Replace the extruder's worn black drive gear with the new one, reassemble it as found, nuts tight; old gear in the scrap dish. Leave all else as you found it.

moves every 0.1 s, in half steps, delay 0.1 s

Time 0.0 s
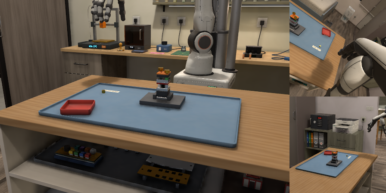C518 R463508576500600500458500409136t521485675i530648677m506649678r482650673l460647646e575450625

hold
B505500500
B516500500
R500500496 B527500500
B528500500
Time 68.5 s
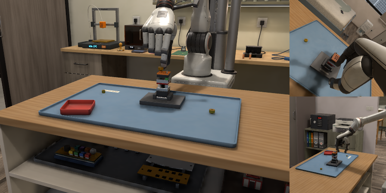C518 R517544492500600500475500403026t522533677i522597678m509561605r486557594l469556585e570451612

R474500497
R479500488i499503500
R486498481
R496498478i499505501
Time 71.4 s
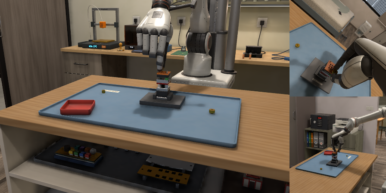C518 R513544480499600498475498403004t521547677i522584679m509562605r486557594l469556585e564452602

Rm500499495
Rm500500495r500500496l501501496
Rt500507498m500500495r500500496l501501496
Rm500500495r500500496
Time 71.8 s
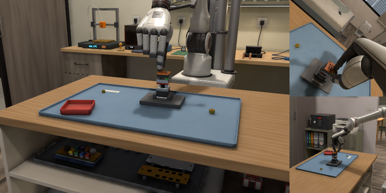C518 R513544480499600498475498403003t521547677i523581679m509561601r486557590l470556581e564452602

Rt501507498m500500496r500501496l500501497
R500496504m500500496r500501496l500501497
R500492504m500500496r500501496l500501497
R500492504m500500496r500501496l500501497
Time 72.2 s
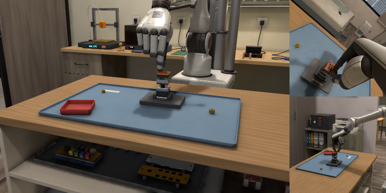C518 R513544480499600498475498403003t521547676i523582679m509562594r486557584l470558576e564452602

R500492504m500501496l500501497
Rr499502498l500501498
hold
Rm500501499r499502499
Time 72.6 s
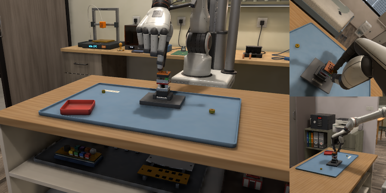C518 R513544480499600498475498403003t521548676i523582679m509563590r486559580l469559573e564452602

R500496504t501503499i501494498r500501500
R500502504t500501500i500499500m500500501r500499500
R500504504t500499500i500501500m500499501
Rt500498500i500501500r500499500
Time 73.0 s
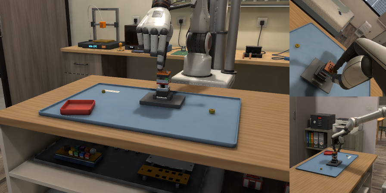C518 R513544480499600498475498403005t521547676i523583680m509563590r486559580l469559572e564452602

Rt500497500i500502499
Rt500497500i500502499
Rt500492500i499510499m500500503r500499503l500499502
Rt500487500i498515499m500496506r500499508l501497507
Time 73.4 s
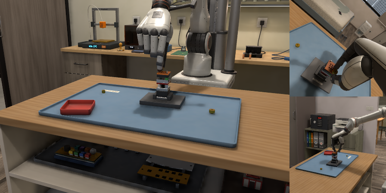C518 R513544480499600498475498403009t521544676i523586679m509563591r486558580l469559573e564452602

Rt500487500i499514499m499499509r500499506l500498505
Rt500493500i499507500r500499504l502497505
Rt500499500m500501504r500500503l501498504
Rt500502500i500499500m500500503r500500503
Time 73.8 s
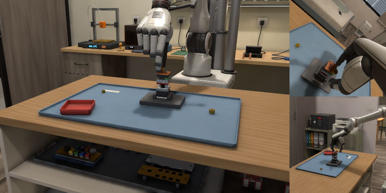C518 R513544480499600498475498403029t521531676i521601678m509561599r486557587l469556579e564452602

Rm500500503r500500503l500500503
Rm500500503r500500503
Rm500501503r500500503l500501502
Rm500501503r500500503
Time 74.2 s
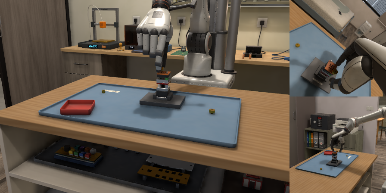C518 R513544480499600498475498403026t521533676i521601678m509561603r486557592l470555583e564452602

hold
hold
R501496506502500498500
R503492510504500498500
R503494512504500500500
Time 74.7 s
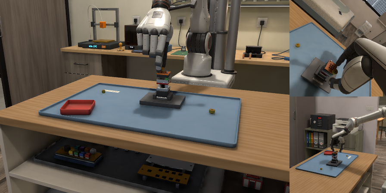C518 R513544481500600498475498403027t521533676i521600678m509561605r486557594l469556584e564452602

R503500514
R500502518
R494502523
R490500523
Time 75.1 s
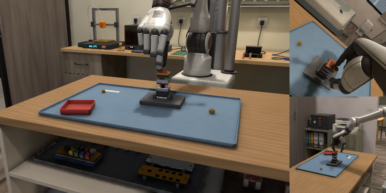C518 R513544483500600500475500403027t521533676i521600678m509561605r486557594l469556584e565452604

R490500519
R494500515i500497500
R497500510i500496500
R502498500i500495500
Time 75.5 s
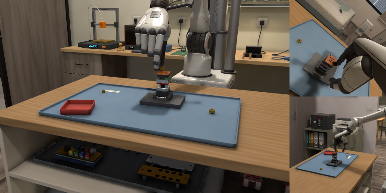C518 R511544487500600500475500403028t521533676i521603678m509562605r486557594l469556584e566451606

R507498491
R513498489i501495499
R519498490i501495499
R524498495
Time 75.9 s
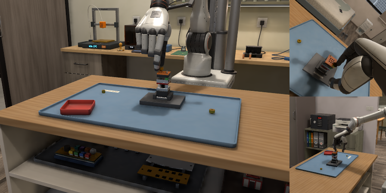C518 R512544486500600500474500403027t521533676i521602679m509562605r486557594l469556584e566451605

R525498503
R523498512i501493499
R520500518
R514500523i501491498
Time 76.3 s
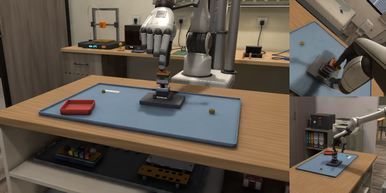C518 R517544485500600500474500403028t521533676i521603679m509562605r486557594l469556584e567451607

R507498527
R495498527i500495499
R486498522i499500500
R479498514i499504501
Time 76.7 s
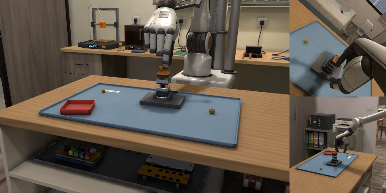C518 R519544490500600500474500403024t521533676i522595677m509562605r486557594l469556584e569451611

R477498509i499505501
R476500501
R477500492i499504501
R482500484i499505501
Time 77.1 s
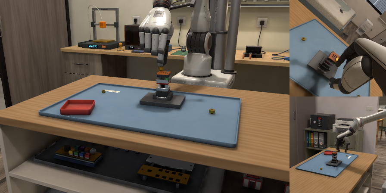C518 R515544492500600500475500403025t521533676i522596677m509562605r486557594l469556584e569451611

R490500479i499506501
R498500484
Ri500504500
Ri500501500
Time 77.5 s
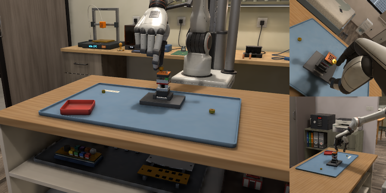C518 R511544489500600500474501403027t521533676i521602678m509562605r486557594l469556584e566451607

Ri500499500
R500498502i500498500
Ri500497500
Ri501496500
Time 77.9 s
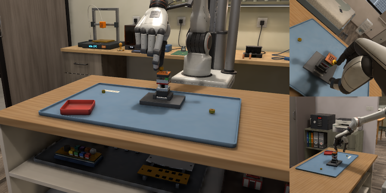C518 R511544488500600500474500403029t521533676i521604678m509562605r486557594l469556584e566451607

hold
Ri501496499
Ri500495499
hold
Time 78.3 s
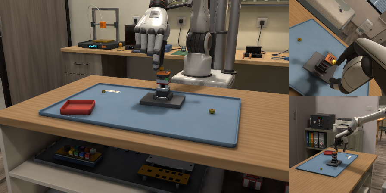C518 R511544488500600500474500403028t521533676i521602679m509562605r486557594l469556584e566451607

hold
hold
R505498493i501496499
R508498485
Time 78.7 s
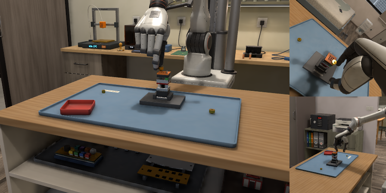C518 R511544488500600500474500403027t521533676i521601678m509562605r486557594l469556584e566451607

R514500482i501496500
R521500488
R524498495
R523498504
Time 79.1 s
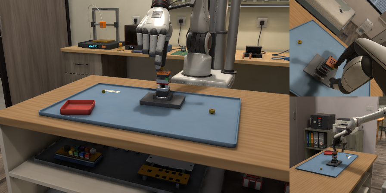C518 R513544485500600500474500403027t521533676i521602678m509562605r486557594l469556584e566451605

R521498512i501494499
R518500518
R511500523i500494499
R505498526
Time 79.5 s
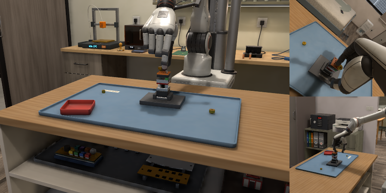C518 R518544486500600500475500403027t521533676i522600678m509562605r486557594l469556584e568451608

R495498527i499499500
R486498524i499501500
R480498516i499503500
R477498509i499504500
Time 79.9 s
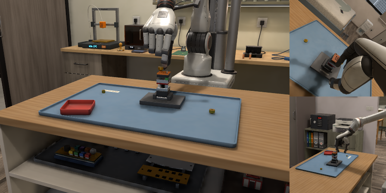C518 R518544491500600500475500403024t521533676i522596678m509562605r486557594l469556584e569451612

R476500499
R477500492i499504501
R484500484
R492500479i500505501
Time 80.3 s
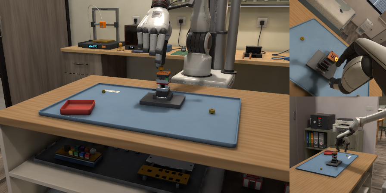C518 R512544492500600500475500403025t521533676i521597677m509562605r486557594l469556584e568451610

R500500478
R508498477i500504500
R513498474i500501500
R515498472
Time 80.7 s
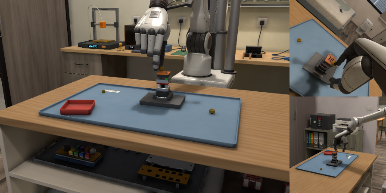C518 R511544487500600500474500403028t521533676i521603678m509562605r486557594l469556584e566451606

R507496473496500500500i500498500
R498498478494500501500i500498500
R497500488i500498500
hold
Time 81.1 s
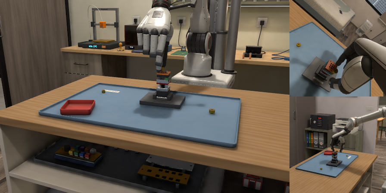C518 R513544480500600499474499403027t521533676i521602678m509562605r486557594l469556584e564452602

R500500502
hold
hold
hold
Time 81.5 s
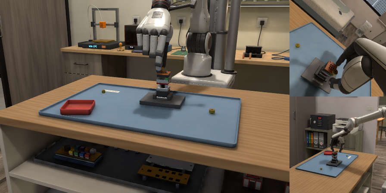C518 R513544480500600498475498403027t521533676i521601678m509562605r486557594l469556584e564452602

Rt500504501i500494500
hold
Rt500504500i500493499
Rt500505500i500493500
Rt500505500
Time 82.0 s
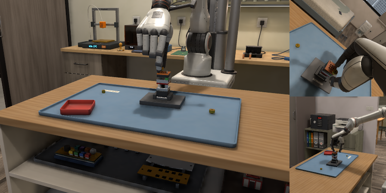C518 R513544480500600498475498403019t521537677i522594678m509562605r486557594l469556584e564452602

Rt500505500i500495500
Rt500505500i501493500
Rt500505500
Rt500505500i501494500
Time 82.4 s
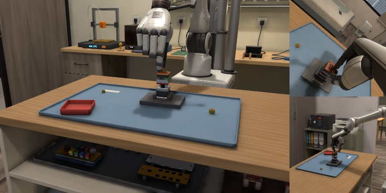C518 R513544480500600498475498403011t522543677i522588678m509562605r486557594l469556584e564452602

Rt499505500i500494500
Rt500501499i500498499
Rt500504498i500495498m500500499r500500499
Rt501509497i501492497m500499495r500500496l501501496
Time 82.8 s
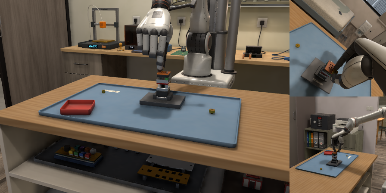C518 R513544480500600498475498403005t521546677i523583679m509562605r486557594l469556584e564452602

hold
Rm500500495r500500496l501501496
Rt502507498m500500495r500500496l501501497
Rr500500496l501501497
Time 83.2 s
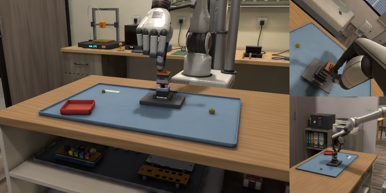C518 R513545480500600498475498403003t521547676i522582678m509562600r486557589l470557580e564452602

Rm500500496r500501496l500501497
Rm500500496r499501496l500500497
R500496502m500500496r499501496l500501497
R500492502m500500496r499501496l500501497
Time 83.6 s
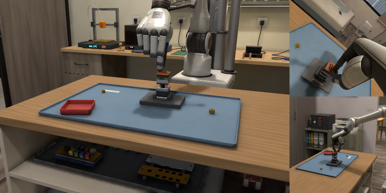C518 R513544480500600498475498403003t521547676i522582678m509562594r486557584l470558576e564452602

R500490502
Rm500501497r500502498l500501498
hold
Rm500502498r500502499
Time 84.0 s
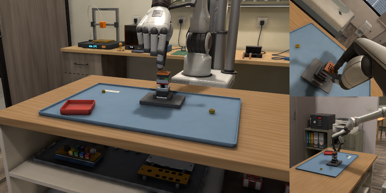C518 R513543480500600498474498403003t521547676i522582678m509562591r486558581l469559573e564452602

hold
R500494502
R500486502
R507476493
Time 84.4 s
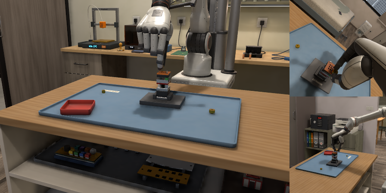C518 R513543480500600498474498403004t521547676i522582678m509564589r486560580l469560572e564452602

R522470480
R542474463
R559484445500502502500
R569498434
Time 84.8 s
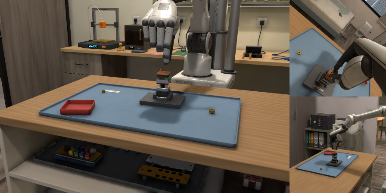C518 R519537474500600498474498403004t521547676i522582678m509564589r486560580l469560572e565452601

R571512432500504500500
R562532441
R551558452498502500500
R537580466
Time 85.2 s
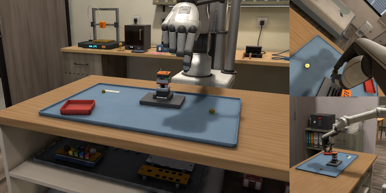C518 R534542459499600499472499404004t521547676i522582678m509564589r486560580l469560572e565454592

R524592479498502500500
R513592489496504498500
R506586497
R502566502498502500500
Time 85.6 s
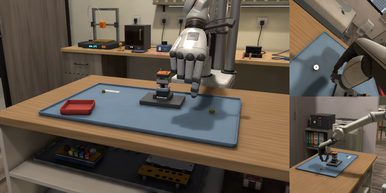C518 R539562454499600499470499405004t521547676i522582678m509564589r486560580l469560572e565457583

R500544504
R498524502
R498516502
R498508502
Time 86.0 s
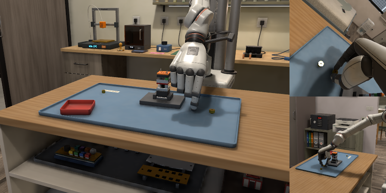C518 R539571454499600498469498405004t521547676i522582678m509564589r486560580l469560572e564459578

hold
R498498504
hold
hold
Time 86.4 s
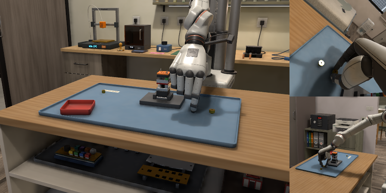C518 R539572454499600498469498405004t521547676i522582678m509564589r486560580l469560572e564459578

hold
hold
R500502502
R500506502
R500498502
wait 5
Rt502505499i501495498r500501499
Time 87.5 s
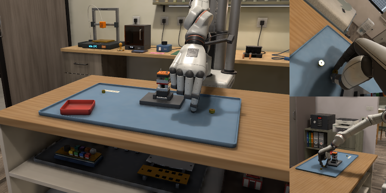C518 R539572454499600498469498405005t521547676i523582678m509564589r486560580l469560572e564460578

Rt500501500i500499500r500501500
Rt500499500i500501500r500499500
Rt500499500i500501500r500499500
Rt500498500i500502500
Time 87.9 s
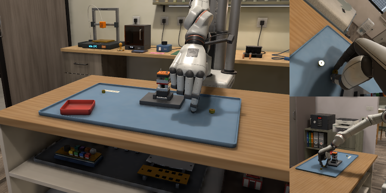C518 R539572454499600498469498405006t521546676i523583678m509564589r486560580l469560572e564460578

Rt500497500i499502500
Rt500493500i498509500m500500503r500499502l500499502
Rt500485500i498517499m500497506r500499506l500498505
Rt501482500i499515500m499498511r500499505l501496506
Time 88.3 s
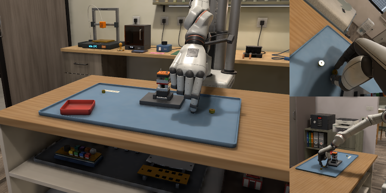C518 R539572454499600498469498405011t521543676i522586678m510564590r486559580l469559573e564460578

Rt501484500i500508500m499500507r500499509l501498507
Rt501490500m500500504l500500505
Ri500499500m500500503r500499506l500501504
Rt500499500m500500503l501500502
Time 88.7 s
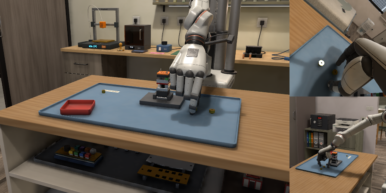C518 R539572454499600498469498405036t522524676i521601678m509562600r486558591l469557581e564460578

Rt500501501m500500503r499500502l501500502
Rt500502501m500500503l501499501
Rt500504501m500500503r500500501l500499501
R498498502t499504500l500499501
Rt499505500m500500502
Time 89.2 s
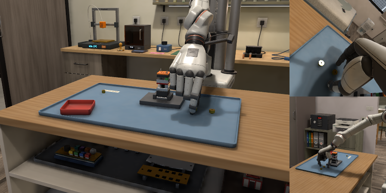C518 R539572454499600498469498405035t522525677i521601678m509561604r486557594l470556584e564460578

Rt499506500
hold
Rt500505499
Rt500504499
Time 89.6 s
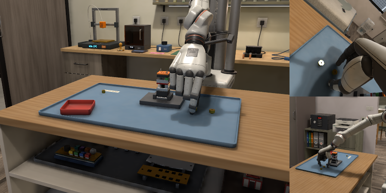C518 R539572454499600499469498405031t521529677i521601678m509561605r486557594l469555584e564460578

hold
Rt500501500
Rt500499500
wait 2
R500484502
R500468502
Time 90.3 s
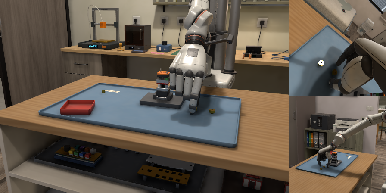C518 R539572454499600498469498405028t521531676i521601678m509561605r486557594l469555584e564460578

R500446502t500501500
R500436502t500502500
R500440502
R500456502
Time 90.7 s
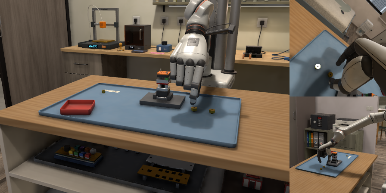C518 R539562454499600498469498405028t521532676i521601678m509561606r486557594l469555584e565458582

R498478502
R498492502
hold
hold
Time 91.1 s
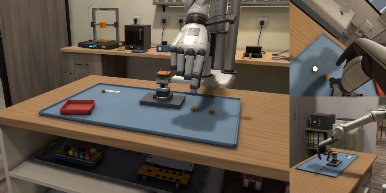C518 R539556454499600498469498405027t521533676i521601678m509561606r486557594l469555584e565457584

Rt500498501i500502501
Rt500488502i501513502m499501512
Rt500472502i505528502m497520548
Rt500463500i510538500m498559567
Rt500465496i505530497m499574553
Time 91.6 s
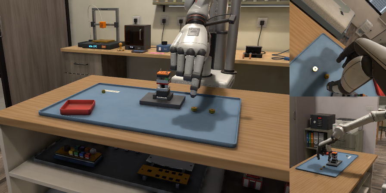C518 R539556454499600498469498405063t521512679i525623681m507570642r486557594l469555584e565457584

Rt500479496i507518496m503558520
Rm503534502
hold
Rm500508500
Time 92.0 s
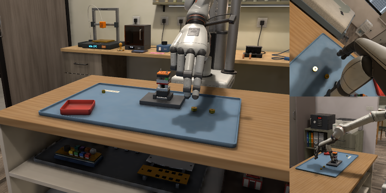C518 R539557454499600498469498405136t521485675i532644679m509641678r486557594l469555584e565457584

hold
hold
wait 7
R500484502t500510501i501497499m500494500
R498466504t500516501i501492499m500488500
